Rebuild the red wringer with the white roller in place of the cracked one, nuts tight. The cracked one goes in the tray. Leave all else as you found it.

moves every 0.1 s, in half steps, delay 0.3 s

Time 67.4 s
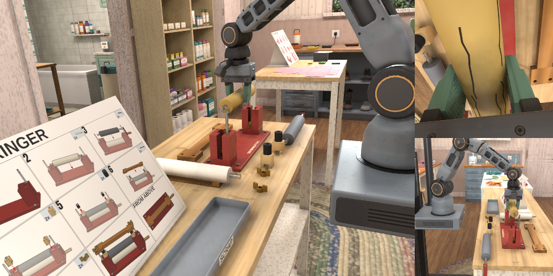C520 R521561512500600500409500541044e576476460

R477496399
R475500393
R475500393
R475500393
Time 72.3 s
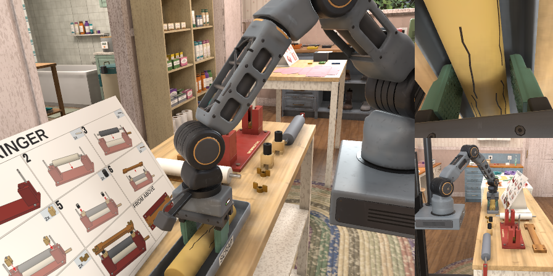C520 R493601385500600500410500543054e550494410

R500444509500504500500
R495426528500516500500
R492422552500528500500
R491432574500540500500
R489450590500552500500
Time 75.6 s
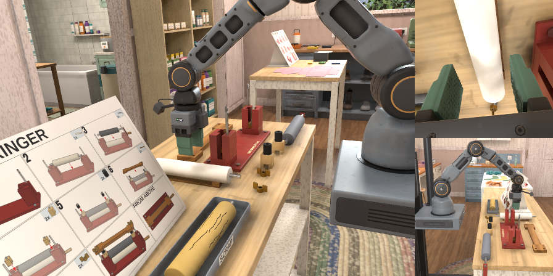C520 R484584461500600500540500592054e553487446

R499552503
R499536503
R501520502
hold
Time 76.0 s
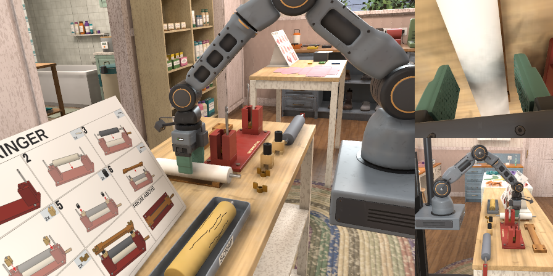C520 R484598461500600500541500591062e547493447

hold
hold
R499502503500500500460
R499502503500500500460
R498502501500500500460
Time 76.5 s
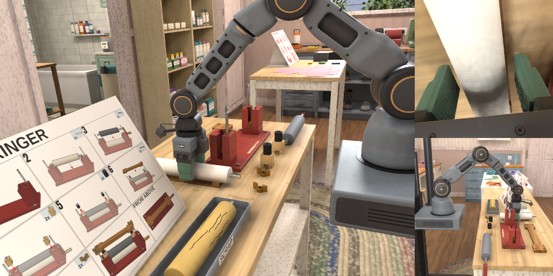C520 R484601461500600500541500591062e545495447

hold
R499504503499500498460
R499504503499500498460
R499504503500500500490
R499504503498500501490
R499494503498500501490
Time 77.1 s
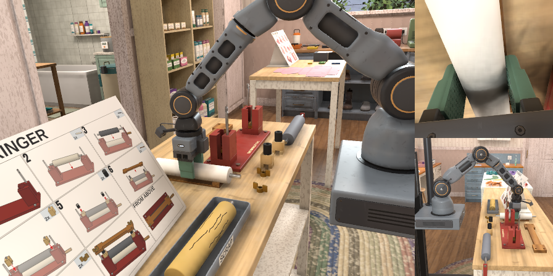C520 R484600461500600500541500591044e545495447

R499470503500500500500
R499440503500498500500
R501410508500496500500
R506398513500492500500
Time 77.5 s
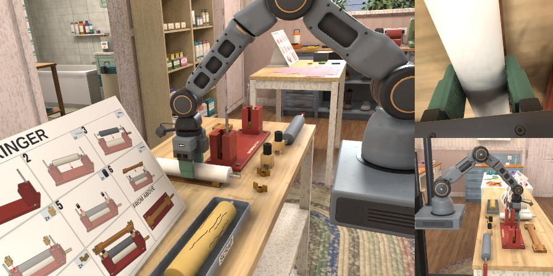C520 R484600461500600500541500591044e545495447

R508394518500486500500
R511394521500484500500
R512394523500484500500
R515396528500480500500
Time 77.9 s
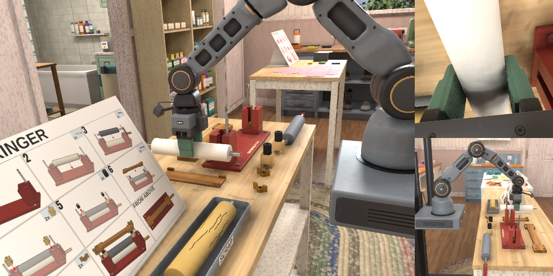C520 R485583462500600500537500593044e553487446

R521402537500472500500
R526418545500464500500
R534448553500458500500
R538474557500454500500
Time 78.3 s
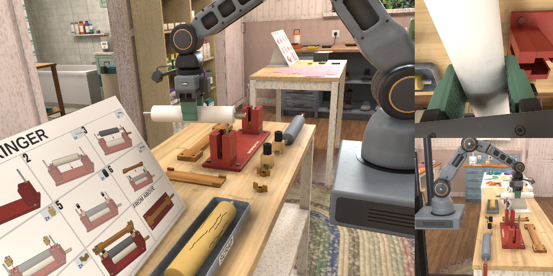C520 R488560466500600500524500597044e563479446

R539490559500454500500
R538496557500454500500
R538498557500452500500
R539500559500452500500
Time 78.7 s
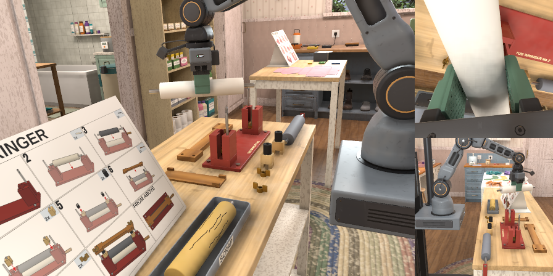C520 R495547477500600500493500600044e571475447

R539500559500454500500
R538500557500454500500
R540500557500452500500
R540502557502452499500
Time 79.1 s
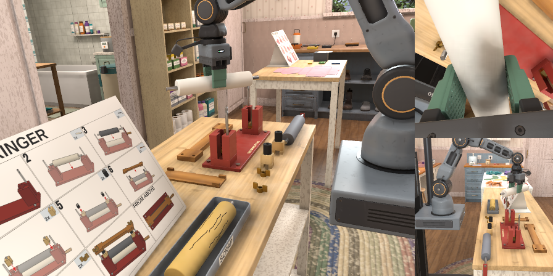C520 R504547489500600500458500591044e575474450

R540512557502452499500
R538528556500454500500
R537548554499456498500
R530566544500466500500
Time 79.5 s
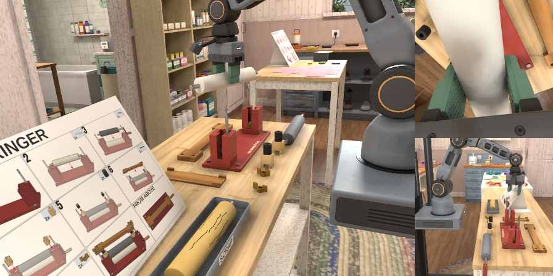C520 R513547501500600500428500569044e578474454

R514586522500482500500
R502592505
R497578499
R500552500
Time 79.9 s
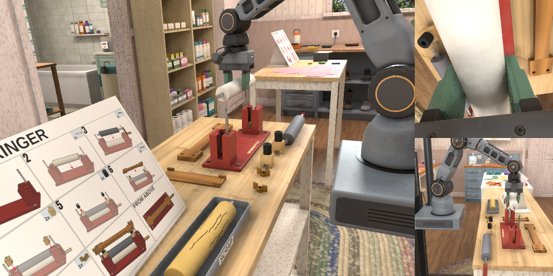C520 R521557512500600500410500543044e577476459

R500522500
hold
R498498501
hold
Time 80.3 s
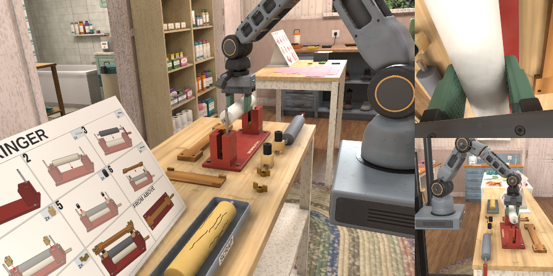C520 R521574513500600500409500541044e573480464

hold
R499502503
R499506503
R499508503
R498508501
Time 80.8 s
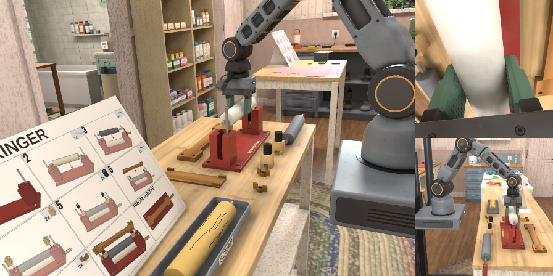C520 R521574513500600500409500541044e572480464

R498510501
R499510503
R501510502
R501508502
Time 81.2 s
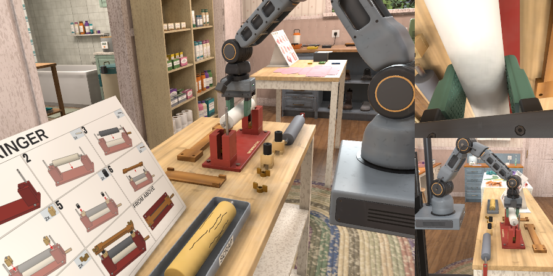C520 R521576513500600500409500541044e572480465

hold
hold
hold
R499512503
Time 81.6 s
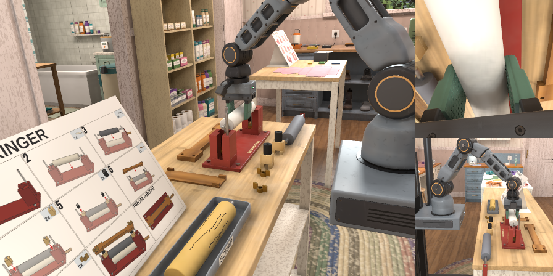C520 R521578513500600500409500541044e571481465

R499528503
R501538502
R501542502
R499542503
R498542501
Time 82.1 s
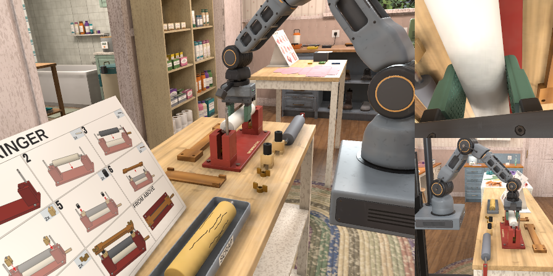C520 R521581513500600500409500541044e570482466

R498532501
R501522502
R501516502
R501514502
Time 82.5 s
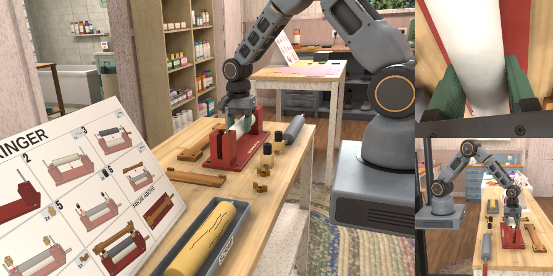C520 R521591513500600500409500541044e567486470

hold
hold
hold
R499506503500500500518
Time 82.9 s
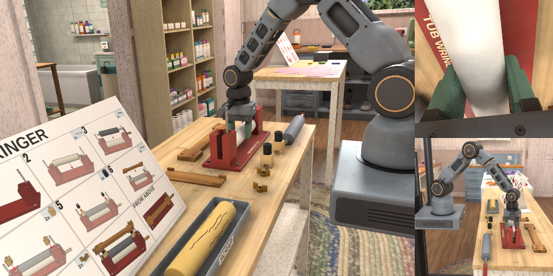C520 R521595513500600500409500541044e565488471

hold
hold
hold
hold
hold
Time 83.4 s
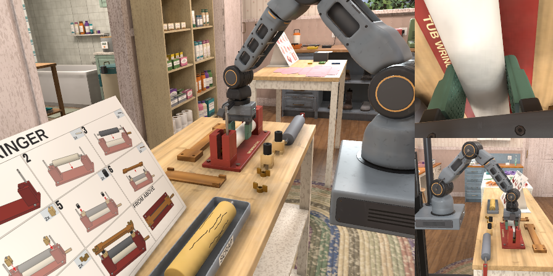C520 R521595513500600500409500541044e565488471

hold
hold
R498490501
R498466501
R508444509
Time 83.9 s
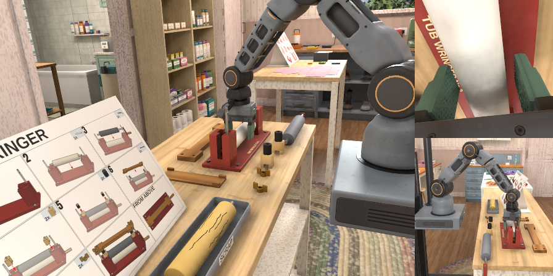C520 R521595513500600500409500541062e565488471

R529432520
R549434531
R563444540
R576458548
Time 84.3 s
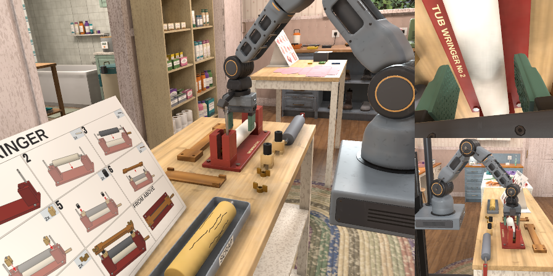C520 R523586514500600500409500541062e568484469

R582472552
R585484554
R587496554
R588508555
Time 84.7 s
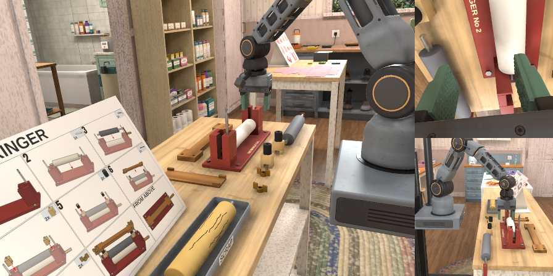C520 R538574522500600500409500541062e578478467

R585520554
R582530553
R582538552
R564544542
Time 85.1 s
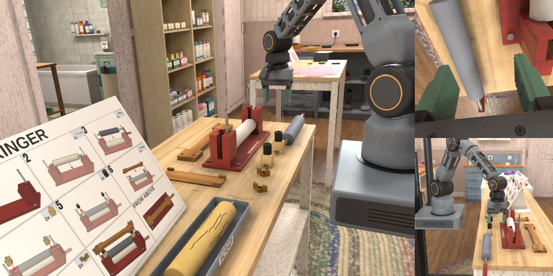C520 R557573534500600500409500541062e586477470

R534550522
R510542509
R502522504500500500500
hold
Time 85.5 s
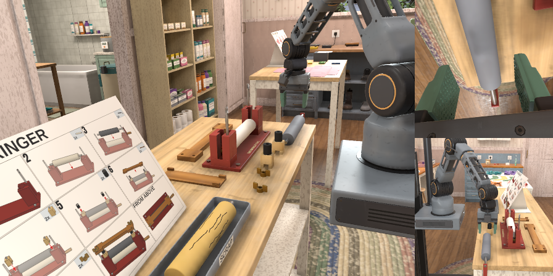C520 R573581543500600500409500541062e591481478

hold
hold
R498526501
R498550501
R499566503
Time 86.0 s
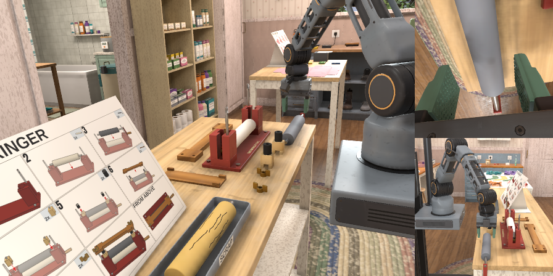C520 R573585543500600500409500541062e591483480

R499566503
R499556503
R499542503
R500524500
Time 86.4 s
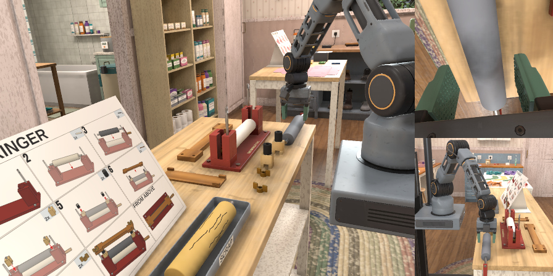C520 R573593543500600500409500541062e590487485

hold
R499502503
hold
R499504503500500500460
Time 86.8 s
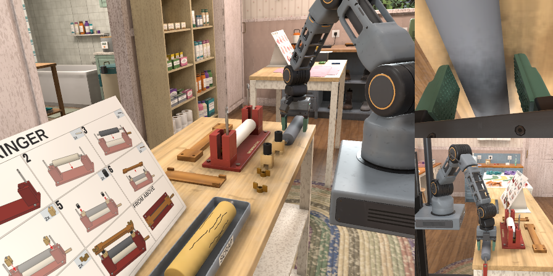C520 R573602543500600500409500541062e589491489

R499504503500500500460
R499504503500500500460
hold
R501502502500500500460
R499502503500500500460
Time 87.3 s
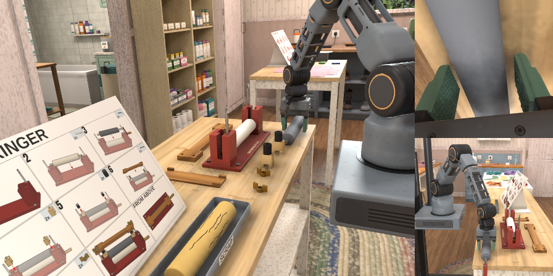C520 R573602544500600500409500541062e589491489

R499504503500500500460
R499504503500500500490
R499500503500500500490
R499478503499500498490
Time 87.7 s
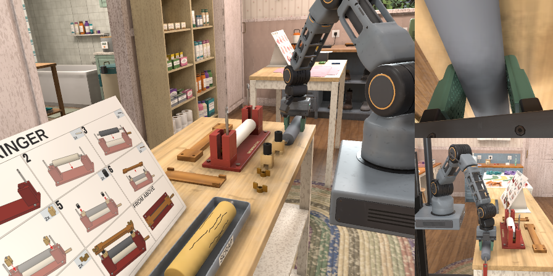C520 R573602543500600500409499541044e589491489

R496450502
R485424496
R471408489
R462402484
R461404482
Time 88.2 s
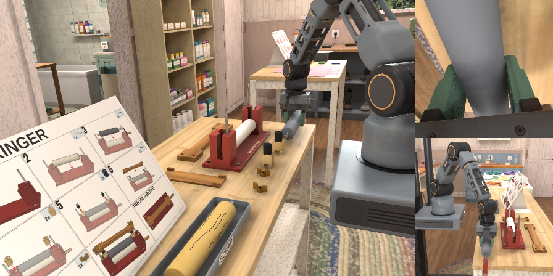C520 R573595543500600500409500541044e589488486

R460408483
R454410481
R443420475
R431436467
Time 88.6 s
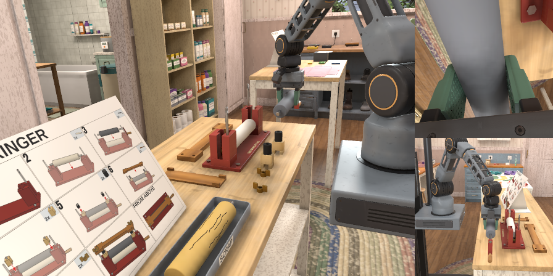C520 R565574539500600500409500541044e589479475

R418460462
R411478456
R408492455
R408498455
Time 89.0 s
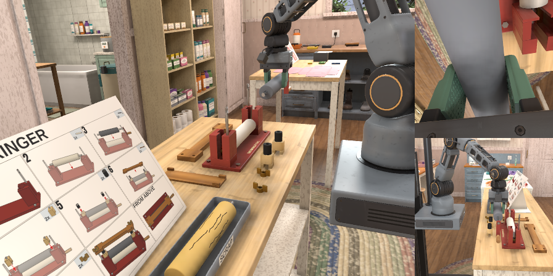C520 R552558532501600500409500541044e588475465

R410504454
R415514456
R447548473
R480578494
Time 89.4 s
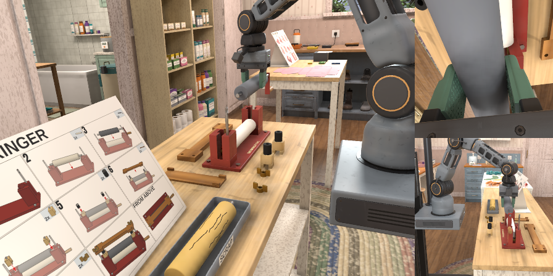C520 R532557521501600500409500541044e582475462

R499578503
R501558502
R501530502
hold
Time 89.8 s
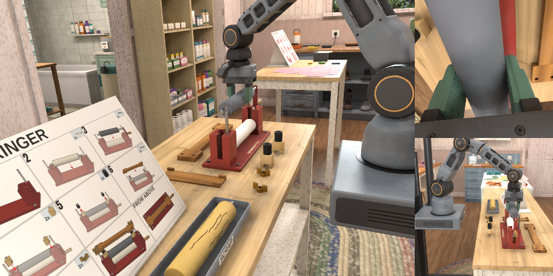C520 R523568516501600500409501541044e575478463

R501500502
hold
R499502503
R499510503
R499522503
